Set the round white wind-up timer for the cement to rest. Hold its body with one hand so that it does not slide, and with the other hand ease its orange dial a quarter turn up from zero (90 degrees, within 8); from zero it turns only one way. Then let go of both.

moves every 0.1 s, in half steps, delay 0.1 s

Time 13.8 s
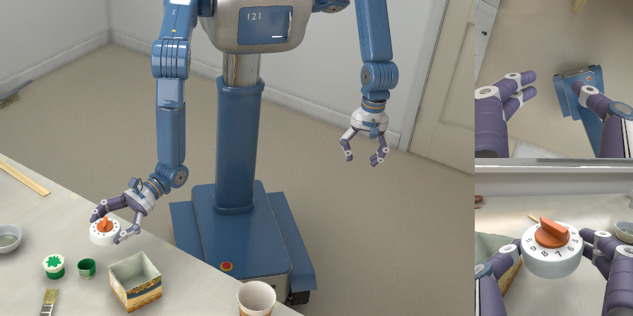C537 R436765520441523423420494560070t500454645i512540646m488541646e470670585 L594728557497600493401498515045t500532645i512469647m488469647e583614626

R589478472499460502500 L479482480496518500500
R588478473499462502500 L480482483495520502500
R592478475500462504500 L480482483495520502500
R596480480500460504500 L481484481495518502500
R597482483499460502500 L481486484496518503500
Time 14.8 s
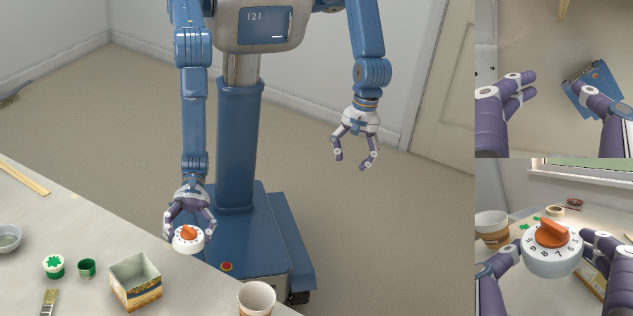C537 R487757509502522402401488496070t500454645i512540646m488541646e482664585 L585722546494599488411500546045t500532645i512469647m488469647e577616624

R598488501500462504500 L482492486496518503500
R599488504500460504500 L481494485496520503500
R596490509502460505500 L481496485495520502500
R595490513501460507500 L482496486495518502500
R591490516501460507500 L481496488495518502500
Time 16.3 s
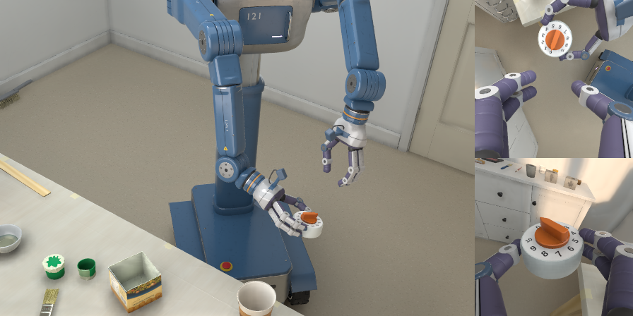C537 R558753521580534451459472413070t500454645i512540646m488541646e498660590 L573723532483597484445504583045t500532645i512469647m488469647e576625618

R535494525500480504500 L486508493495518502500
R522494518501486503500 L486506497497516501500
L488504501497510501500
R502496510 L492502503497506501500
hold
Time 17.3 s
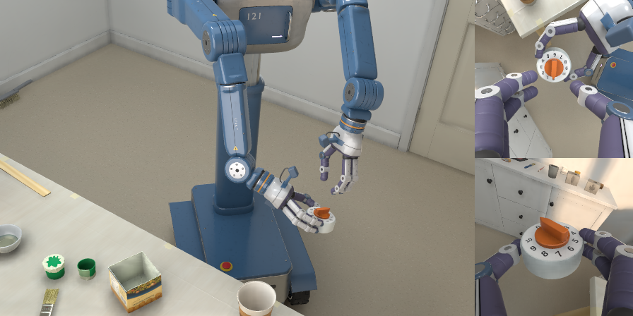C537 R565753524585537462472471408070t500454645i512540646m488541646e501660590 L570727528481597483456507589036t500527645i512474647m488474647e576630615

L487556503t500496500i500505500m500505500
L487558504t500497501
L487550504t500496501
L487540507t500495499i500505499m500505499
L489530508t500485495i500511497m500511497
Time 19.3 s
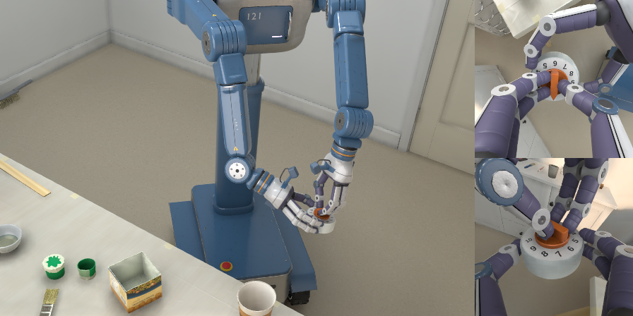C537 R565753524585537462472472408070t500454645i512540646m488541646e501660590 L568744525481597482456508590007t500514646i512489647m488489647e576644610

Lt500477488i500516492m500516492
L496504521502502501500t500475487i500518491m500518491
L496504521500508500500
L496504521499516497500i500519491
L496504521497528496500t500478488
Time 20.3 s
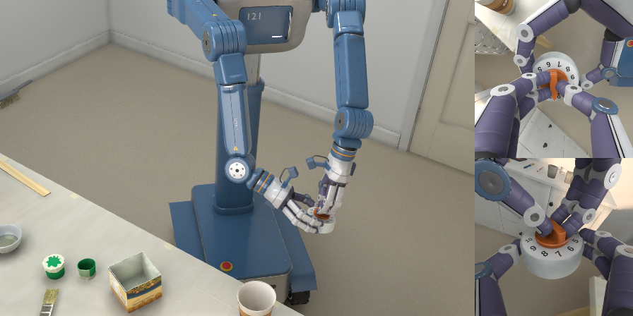C537 R565753524585537462471472409070t500454645i512540646m488541646e501660590 L567744525480596483491516598004t500511645i512489646m488491646e576644610

L495504522495542493500
L496504521496540495500
L497504519496540495500
L498504521495540493500
L498504521495540493500
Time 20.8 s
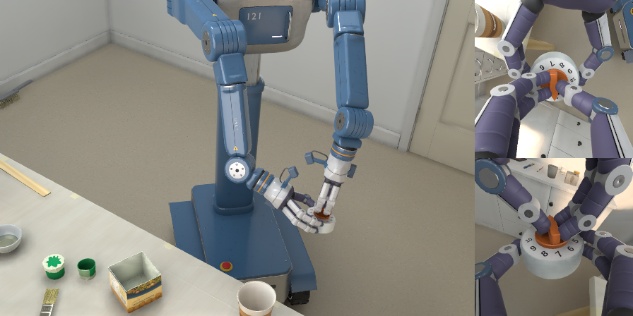C537 R565753524585537462471471409070t500454645i512540646m488541646e501660590 L567744526480596483527522594004t500511645i512489646m488491646e576644610

L496504521495540493500
L496502521494542495500
L498504521496540495500
L499504520497540494500i500521490m500516493
L497502519495540493500
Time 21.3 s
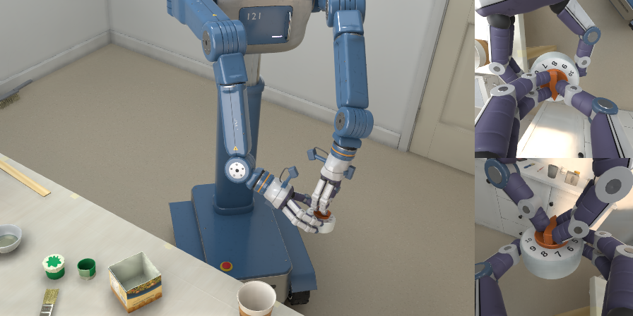C537 R565753524585537462471471409070t500454645i512540646m488541646e501660590 L567744526480596483559526576004t500511644i512488647m488491646e576643610

R501496507500498500500 L497502519495540493500
L497504519494540495500
L497504519494540495500
L499502520495540493500
L498502521495540493500
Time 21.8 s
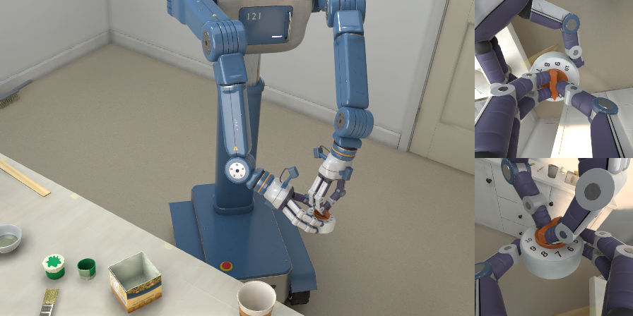C537 R565753524585537462472471409070t500454645i512540646m488541646e501660590 L568744526480597483584526548004t500511645i512489647m488491646e576644610

L496504521494540495500
L497502519497530496500
L498502517499520497500
hold
hold
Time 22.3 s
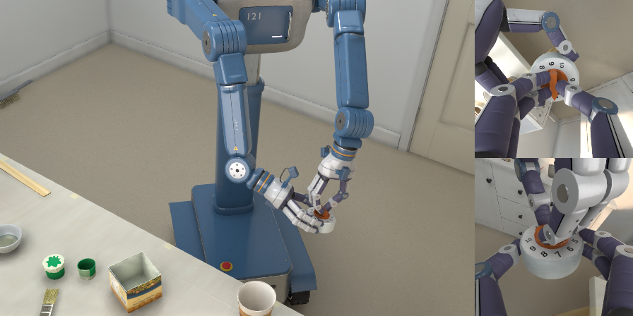C537 R565753524585537462472471409069t500454645i512540646m488541646e501660590 L568745526480597483594523524004t500511644i512488647m488491646e576644610

Rt500528496i500479497m500477496
hold
Lt500483492i500517493m500513495
Lt500494498i500506498m500504499
Rt500530495i500478496 Lt500501500i500499500m500499500
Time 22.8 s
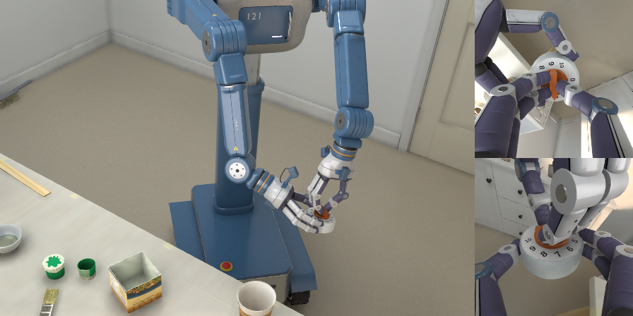C537 R565753524585537462472471409070t500453645i512539646m488541646e501660590 L568745526481597483594523524004t500511645i512488647m488490646e576644610

Lt500503500i500497500m500497500
Lt500505499i500495499m500495499
Lt500509500i500492500m500490500
Lt500507500i500494500m500492500
hold
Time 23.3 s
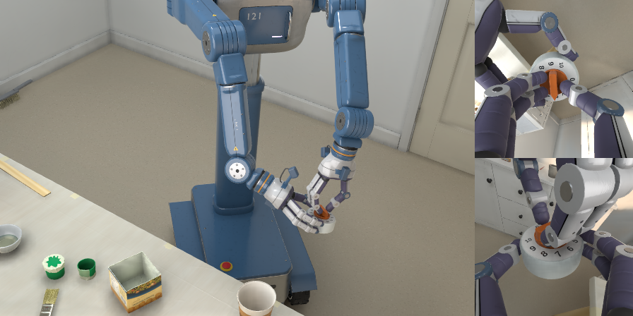C537 R565753524585537462472471408070t500453645i512539646m488541646e501660590 L568744526481597483594523524019t500519645i512482647m488483646e576643610

L497502519i500499500
L497494519
L501482521
L504456522500502500500
R498494508 L509432522t500507501i500494500m500493501
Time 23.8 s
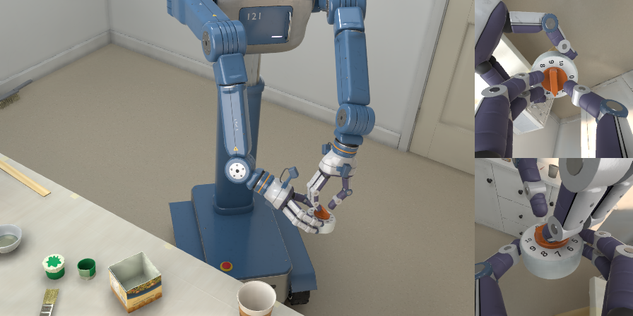C537 R565753524585537462472471408070t500453645i512539646m488541646e501660590 L569741527481597483594523524024t500521645i512480647m488480646e576642611

R491494504499504497500 L511416526t500519501i500482500m500482501
R482496500500510496500 L514416530502500501500t500529500i500471500m500471500
R463498492500522491500 L512422529t500526500i500473500m500473500
R445498485501532489500 L509434522m500482499
R434498479500536487500 L505452516
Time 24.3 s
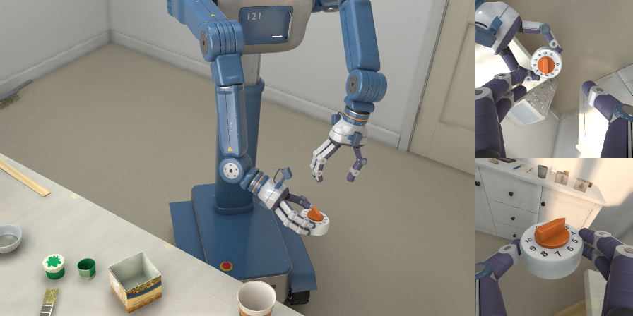C537 R559753521581534453461473412070t500453645i512539646m488541646e499660590 L573721531481597483594523524080t500549646i512452647m488452647e576626617

R430498479500536487500 L503468513
R427498480499536488500 L500486509
R424498481498536490500
R419500483500538491500
R415500485500538491500
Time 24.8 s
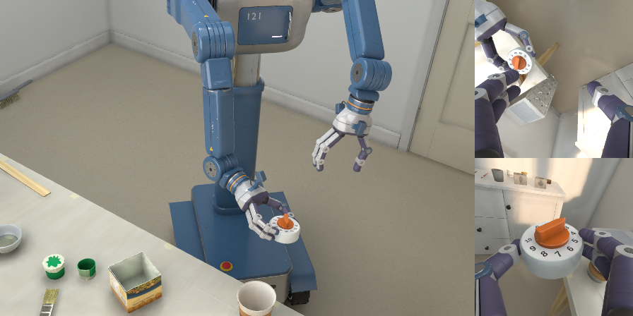C537 R539753514565526428431478431070t500453645i512539646m488541646e494660588 L574715532481597483594523524089t500553646i512448647m488447647e577622620

R416498488498538490500
R413500489498538490500
R410502492500538491500
R409502493499538493500
R408502495498538495500
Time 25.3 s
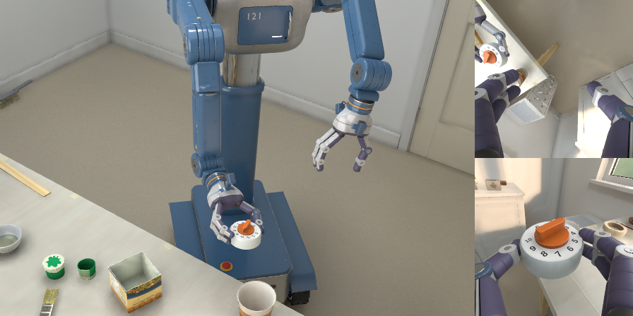C537 R515753510538522410410485458070t500453645i512539646m488541646e488661587 L574715532481597483594523524089t500553646i512448647m488447647e577622620

R406502499498538495500
R404504502499538493500
R403504504499538493500
R403506509498538495500
R401508512499538497500
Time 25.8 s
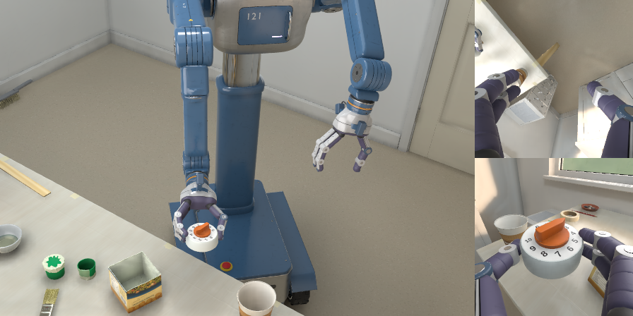C537 R489755509507519402401490491070t500453645i512539646m488541646e482663585 L574715532481597483594523524089t500553646i512448647m488447647e577622620

R401508514499540497500
R400508516500540496500
R401510521500540496500
R399512525499540497500
R403514526501538498500
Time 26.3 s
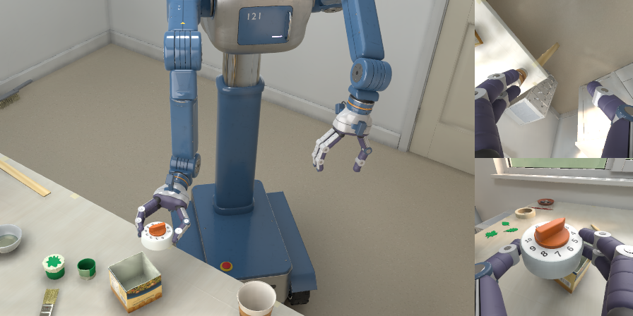C537 R460759513471520406404494529070t500453645i512539646m488541646e475666585 L574715532481597483594523524089t500553646i512448647m488447647e577622620

R404514529501540498500
R404514534501540498500
R408516538501538498500
R410518539501538498500
R414520541501540498500
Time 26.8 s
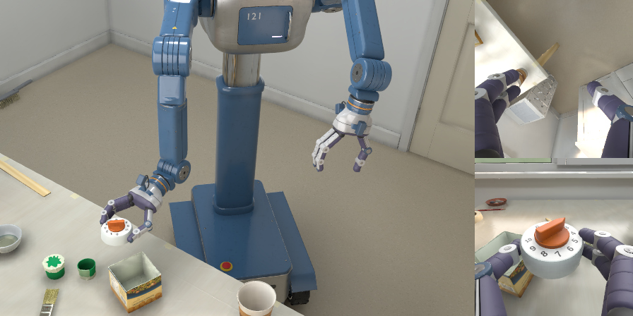C537 R435764521441521422420496560070t500453645i512539646m488541646e468670585 L574715532481597483594523524089t500553646i512448647m488447647e577622620

R415522546503540499500
R419524548503538499500
R422526550503538499500
R424530551503538499500
R430540552503538499500
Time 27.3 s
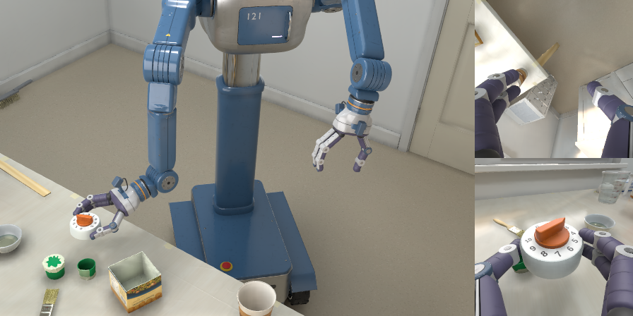C537 R415771532420524445443495582070t500453645i512539646m488541646e464676585 L574715532481597483594523524089t500553646i512448647m488447647e577622620

R441546548503534499500
R453548543503530499500
R462546539503524499500
R474538529502516501500
R482532522502512501500
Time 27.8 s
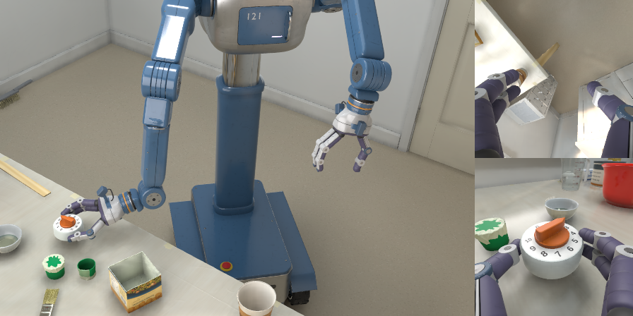C537 R401784543408525469466493594070t500453645i512539646m488541646e462690589 L574715532481597483594523524089t500553646i512448647m488447647e577622620

R491524513
R497518510500502500500
R499510506
R500502504
hold
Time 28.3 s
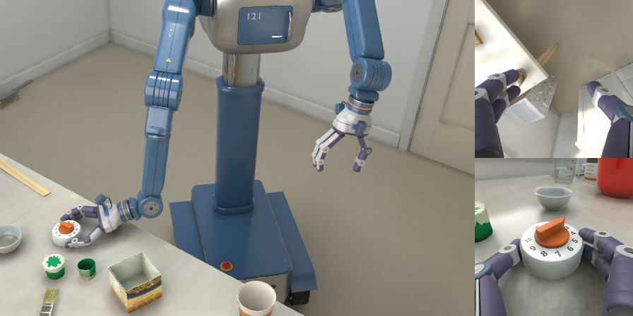C537 R400791544407525473470493595070t500454645i512540646m488541646e462699592 L574715532481597483594523524089t500553646i512448647m488447647e577622620

hold
L495498506
R499494506500500500500
hold
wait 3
L496498503
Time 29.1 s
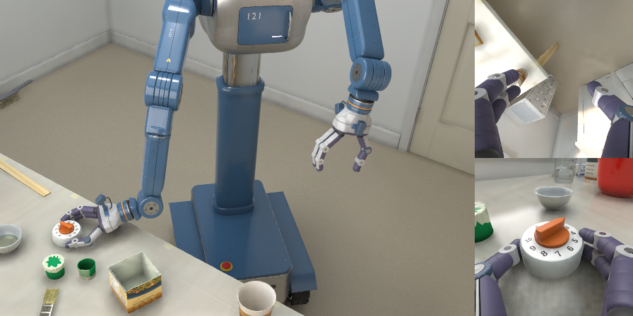C537 R400791544407526473470493595070t500453645i512540646m488541646e462699592 L574715532481597483594523524089t500553646i512448647m488447647e577622620

hold
L497498505
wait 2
Rt500515499i500489499m500488499
Rt500501500i500500501m500500501
Rt500498500i500502500m500502500
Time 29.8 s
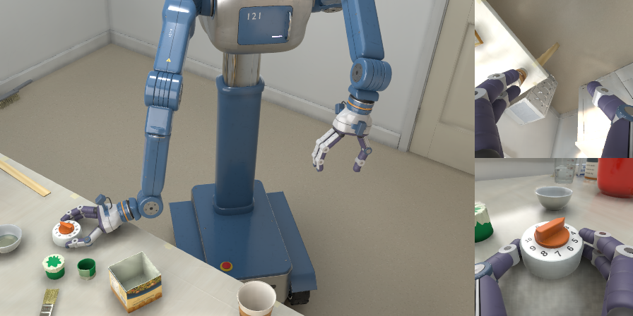C537 R400791544407526473470493595070t500453645i512540646m488541646e462699592 L574715532481597483594523524089t500553646i512448647m488447647e577622620

Rt500496500i500504500m500504500
R496496507t500491500i500512499m500511499
Rt500491500i500512500
Rt500497500i500508500m500507500
Rt500501500m500504500
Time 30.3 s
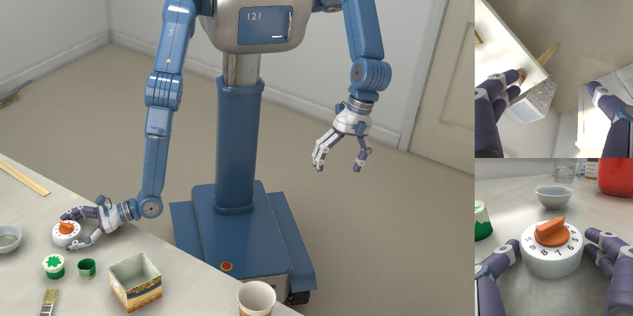C537 R400791544407526473470493595088t500445645i512550647m488550646e462700592 L574715532481597483594523524089t500553646i512448647m488447647e577622620

Rt500503500
Rm500500501
R503490508t500490500i500511500m500510500
R511488510t500487500i500513500m500512500
R525480513t500489500
R540470518
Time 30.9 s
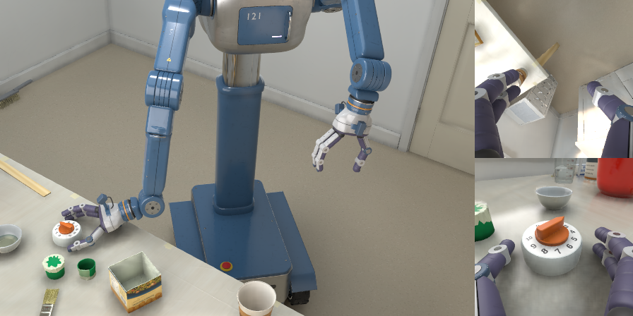C537 R401790545407526473470493595109t500436646i512563647m488563647e463699592 L574715532481597483594523524089t500553646i512448647m488447647e577622620

R553458520
R558450523
R558446523
R552446522
R538454518
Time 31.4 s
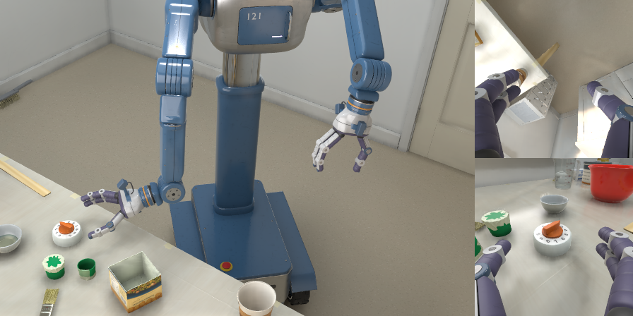C537 R416779549407526472470493595115t500433645i512565647m488565647e470685587 L574715532481597483594523524089t500553646i512448647m488447647e577622620

R525466513
R513478509500500500500
hold
hold
hold
